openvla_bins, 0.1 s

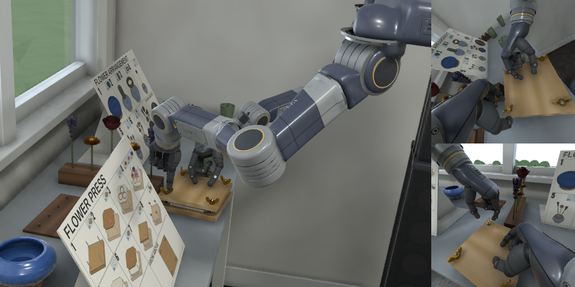R -36 102 1563, -15 96 -23, -99 -14 7, 15, tips 20 25 123, 17 66 124, 7 44 73, -10 41 65, -21 39 58. L -119 94 1483, -10 94 32, 10 32 -94, 23, tips 15 -21 124, 15 -73 125, 7 -43 74, -10 -41 66, -21 -39 60. Base. Camera 730, 9 -93 -37

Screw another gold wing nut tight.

128 128 128 128 128 128 56 128 128 128 128 128 128 128 128 128 128 128 128 128 128 128 127 128 128 129 132 130 62 128 128 128 128 128 128 128 128 128 128 128 128 128 128 128 128 128 128
